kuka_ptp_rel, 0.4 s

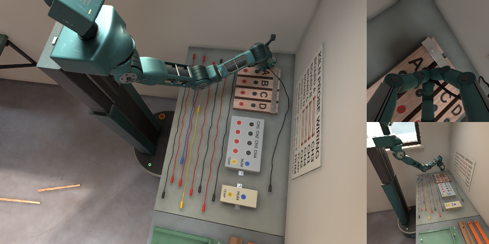R joints -27 40 69 34 -86 88, 593 317 116, 40 9 -91, 41 -91 9, 3, tips 0 -5 150, 10 6 150, -11 6 151. Torso joints 685. Base. Camera 482 -411 1247, -20 30 -93, 97 21 -14

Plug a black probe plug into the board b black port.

PTP_REL {A1 -7.24, A2 -2.50, A3 3.90, A4 -19.95, A5 -13.11, A6 -5.80}
GRIP(23.0)
